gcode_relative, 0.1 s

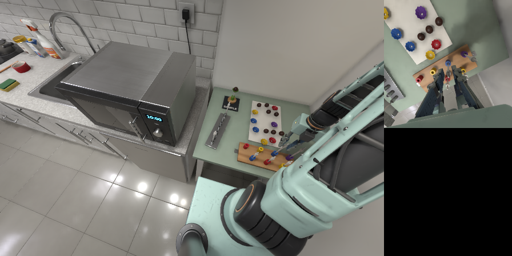R 375 -191 139, 0 -1 -100, -26 -97 1, 25. Camera -14 155 722, 51 15 -85, 29 -96 0

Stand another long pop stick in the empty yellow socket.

G91 G1 X-0.1 Y0.1 Z0.8 A0.0 B0.0 C0.0 S27.7
